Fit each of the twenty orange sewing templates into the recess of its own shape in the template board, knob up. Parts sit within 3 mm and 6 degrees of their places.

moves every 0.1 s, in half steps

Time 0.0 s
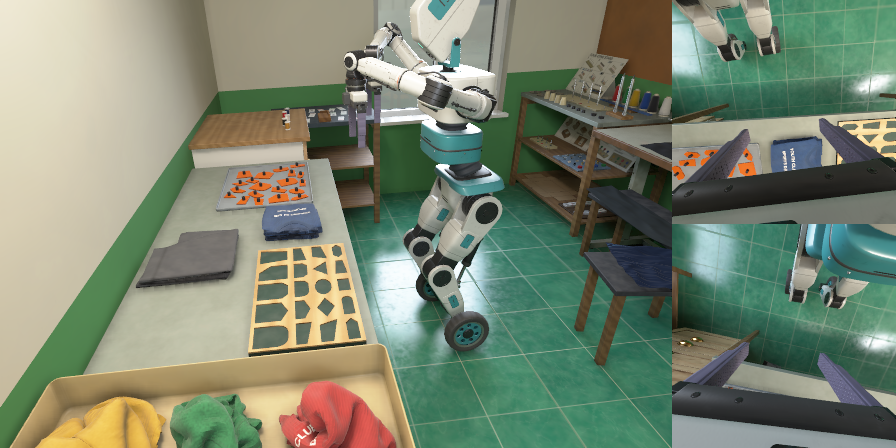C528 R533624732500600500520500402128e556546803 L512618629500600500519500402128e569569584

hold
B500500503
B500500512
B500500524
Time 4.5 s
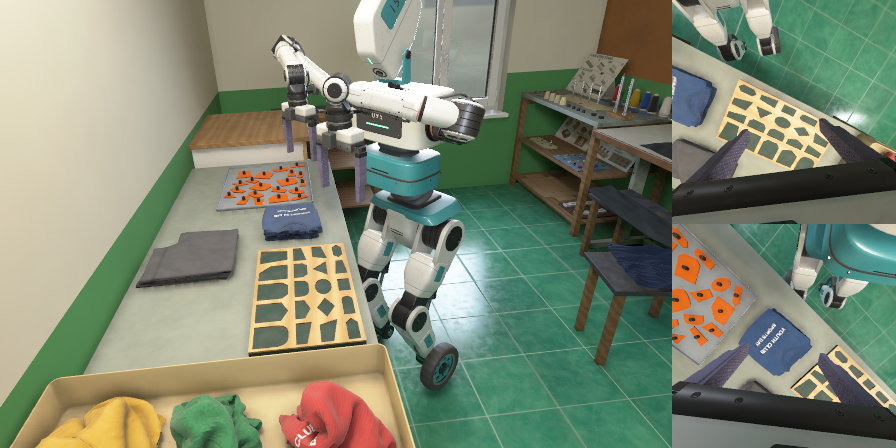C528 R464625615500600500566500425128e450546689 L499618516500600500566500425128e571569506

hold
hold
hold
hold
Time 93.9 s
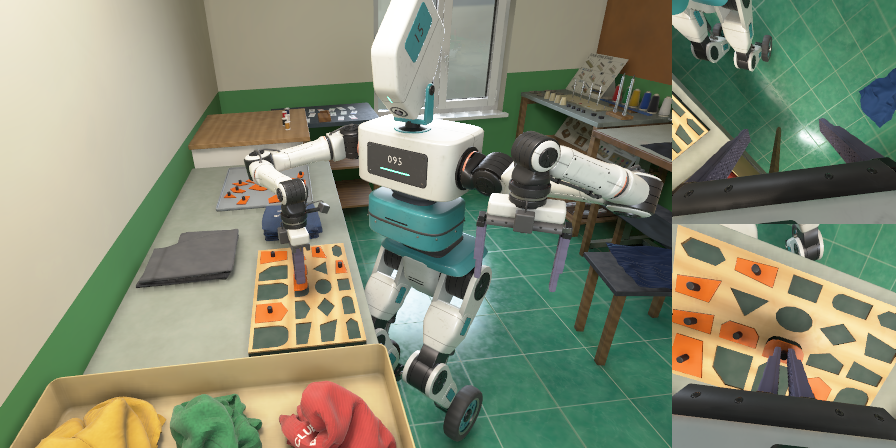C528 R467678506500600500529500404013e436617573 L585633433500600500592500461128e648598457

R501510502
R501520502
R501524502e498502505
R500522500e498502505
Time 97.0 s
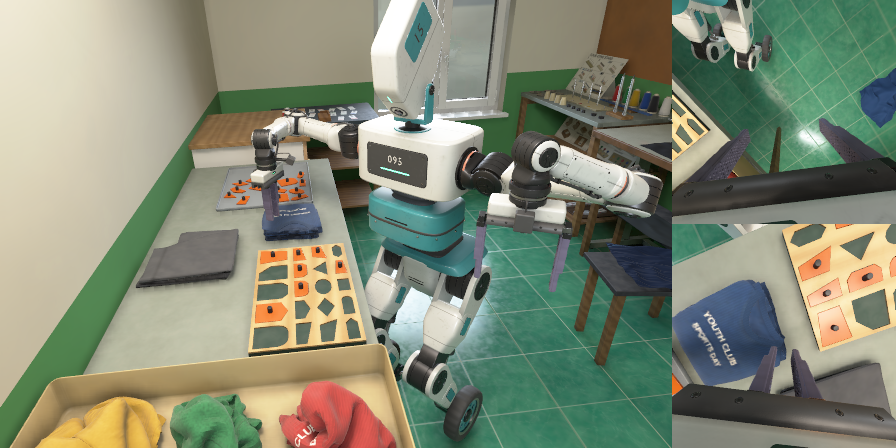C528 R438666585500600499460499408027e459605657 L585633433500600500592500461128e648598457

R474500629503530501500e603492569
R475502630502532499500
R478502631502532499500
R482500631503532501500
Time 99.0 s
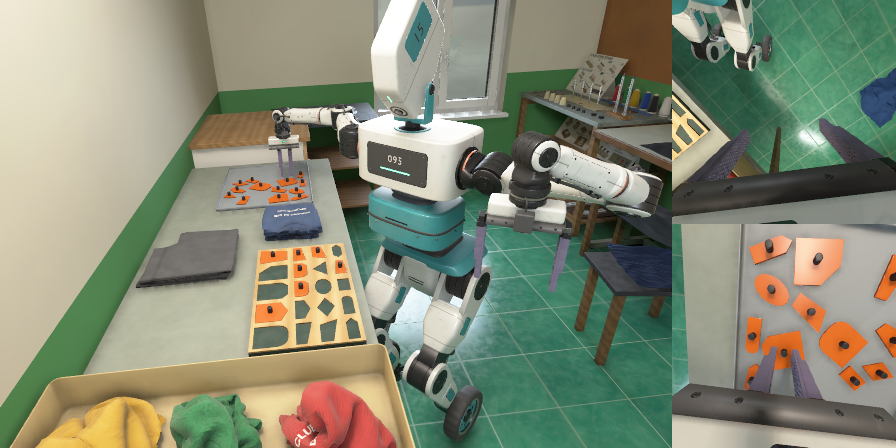C528 R436680713500600499400500491027e500608675 L585633433500600500592500461128e648598457

R497506508503502501500
hold
R499500498500500500500
hold
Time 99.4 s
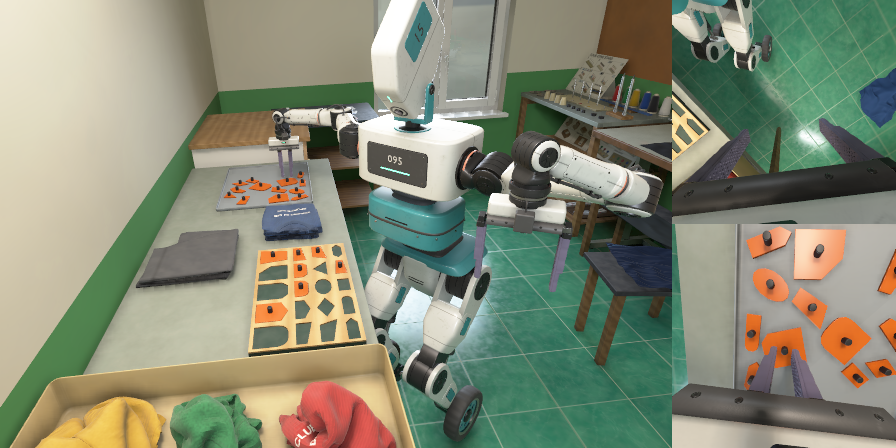C528 R435681714500600500400500492027e499608675 L585633433500600500592500461128e648598457

hold
hold
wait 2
R497500499
hold
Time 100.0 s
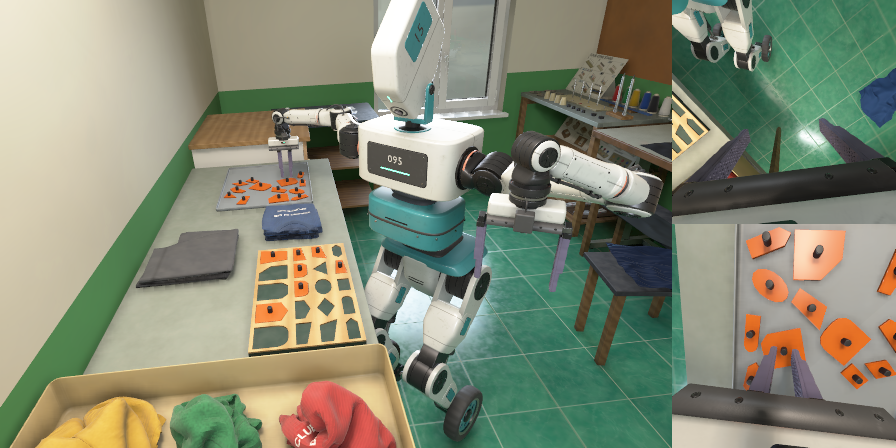C528 R435681714500600500400500491027e499608675 L585633433500600500592500461128e648598457

hold
hold
R501508502
R501516502
R500520500
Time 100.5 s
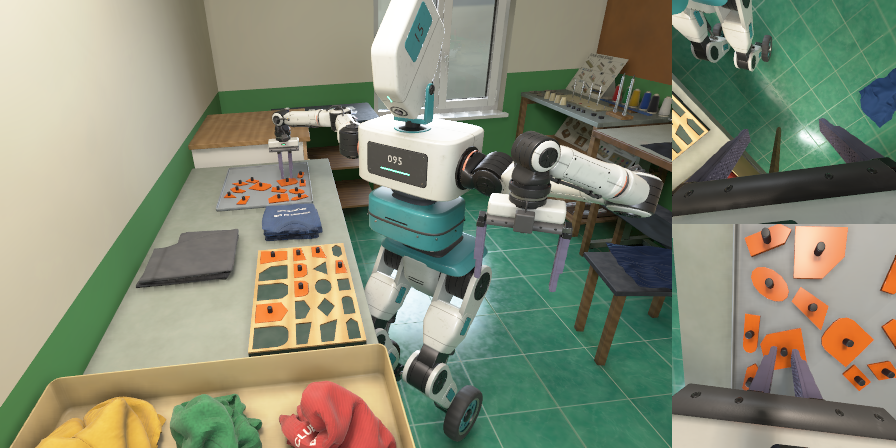C528 R435683714500600500400500491027e499609674 L585633433500600500592500461128e648598457

R500520500
R500516500
R500510500500500500480
hold
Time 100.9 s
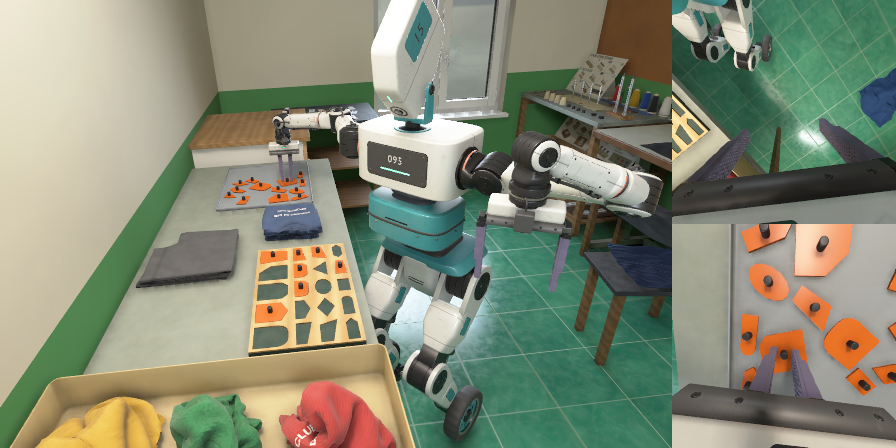C528 R435686714500600500400500491027e498611674 L585633433500600500592500461128e648598457

R500502500
hold
hold
hold
R500498500
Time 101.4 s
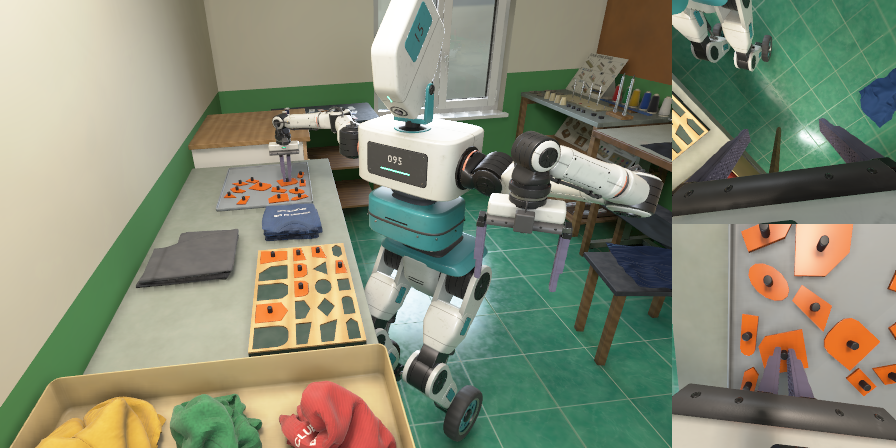C528 R435686714500600500400500491013e498611674 L585633433500600500592500461128e648598457

R500488500e504502500
R499474498
R497454486
R496438469500502500500
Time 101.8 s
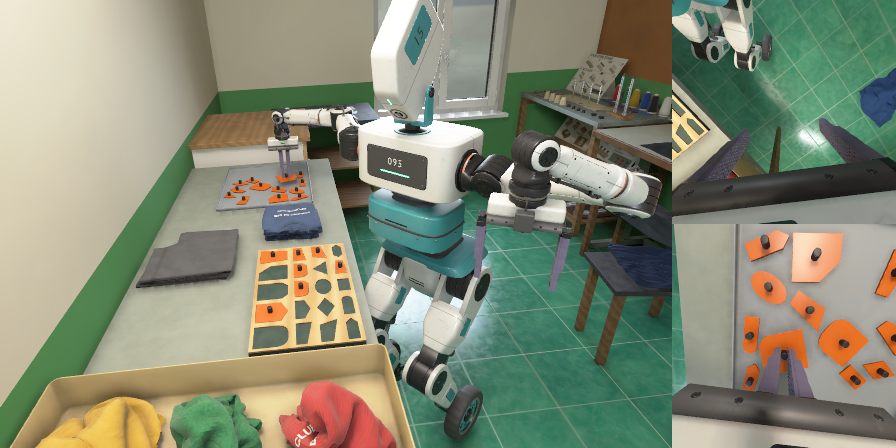C528 R435679712500600500400500492013e499609675 L584633433500600500592500461128e647599457

R491434442
R487436415500504500500e523474502
R484448394499504498500e518480500
R484462381497506499500e509486500
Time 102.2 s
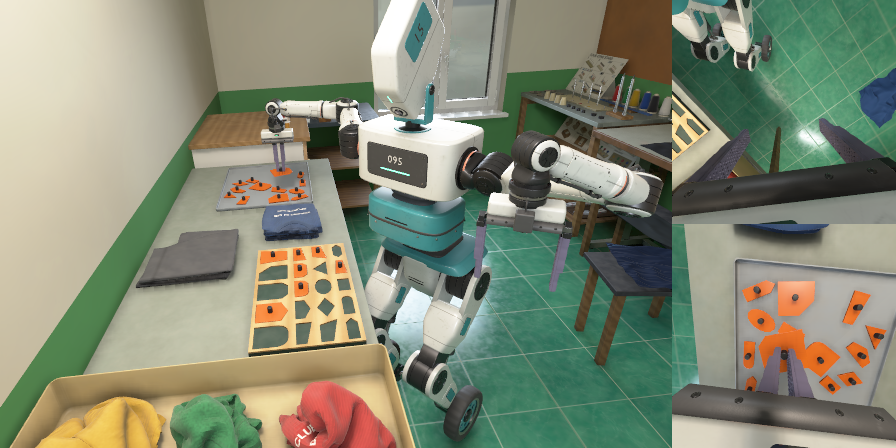C528 R432666693500600501400500495013e504602675 L585633433500600500592500461128e648598457

R487480375497506499500e504496500
R487492375498506501500
R489502374
R491502373497504499500
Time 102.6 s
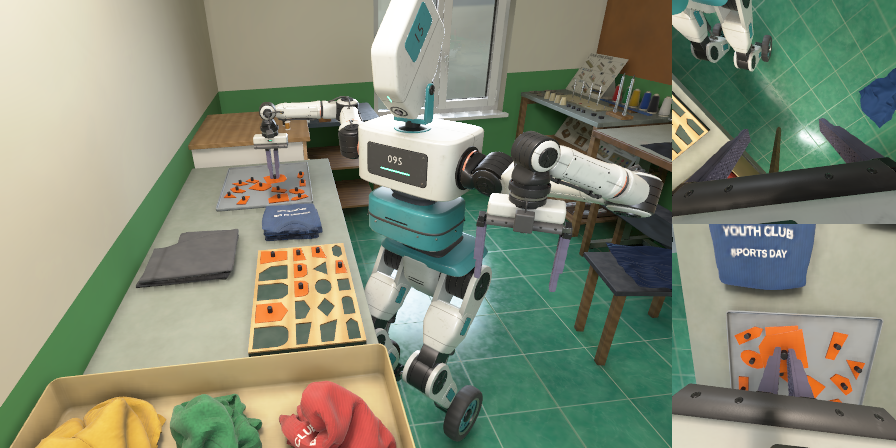C528 R429664666500600501400500498013e504601675 L585633433500600500592500461128e648598457

R491500373497506499500e465504497
R493500372497506499500e458508496
R495500373497506499500
R498500374497506499500
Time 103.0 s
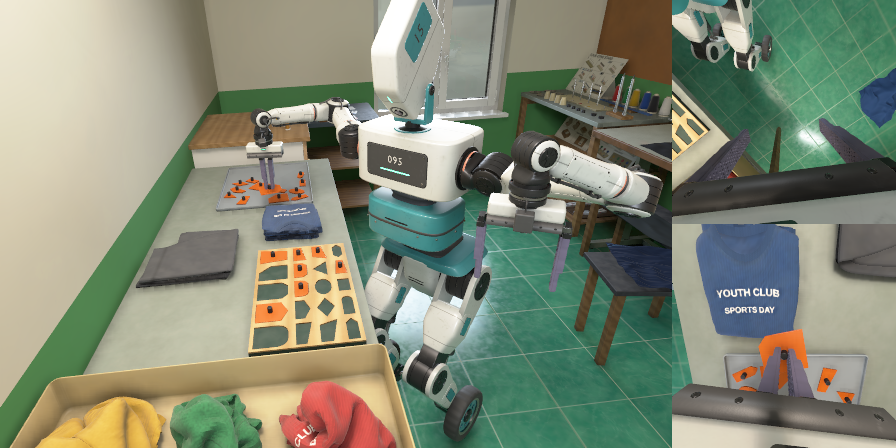C528 R428664638500600501400500503013e495601674 L585633433500600500592500461128e648598457

R500500373498504501500
R503500374498504501500e428508480
R503500374497506499500e417512472
R503500376497506499500e410514462
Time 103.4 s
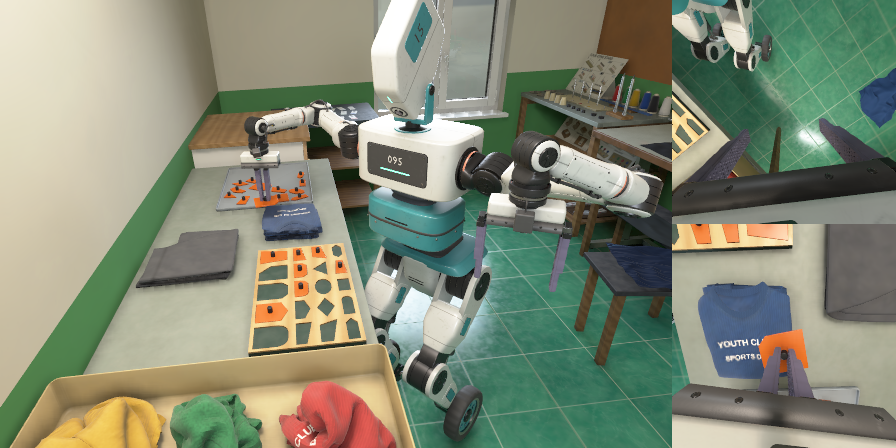C528 R428664611500600501400500507013e479602669 L585633433500600500592500461128e648598457

R508500376498506501500
R510500375498506501500
R511500374
R512500376499504498500
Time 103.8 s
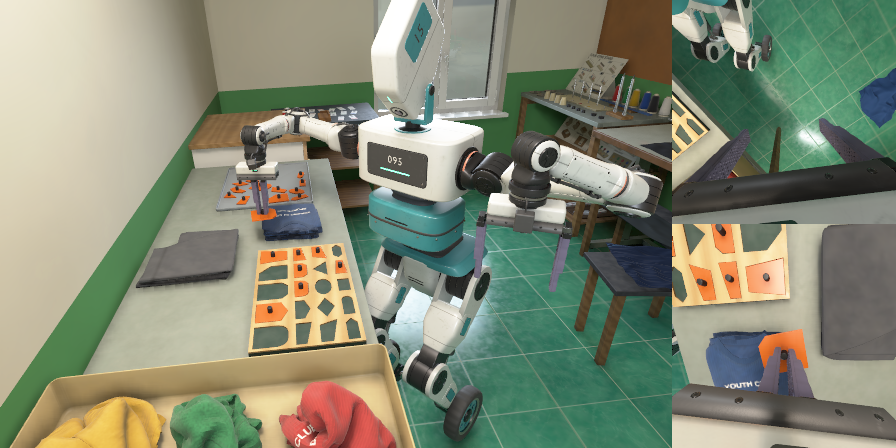C528 R431664583500600501401500510013e458605656 L585633433500600500592500461128e648598457

R515500377498506501500
R518500378498506501500
R520500377498506501500
R521500376498506501500e442514382
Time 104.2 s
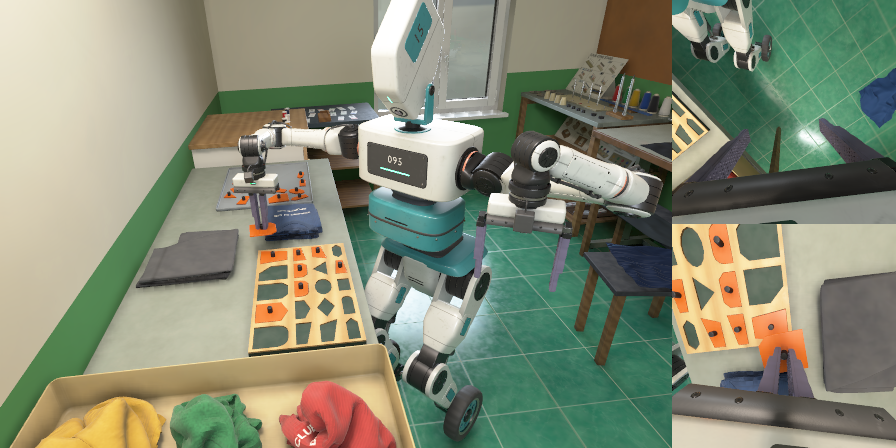C528 R434664556500600500401500515013e440611633 L585633433500600500592500461128e648598457

R524500377498504501500
R524500377498504501500
R527508378497506499500
R528516379498506501500
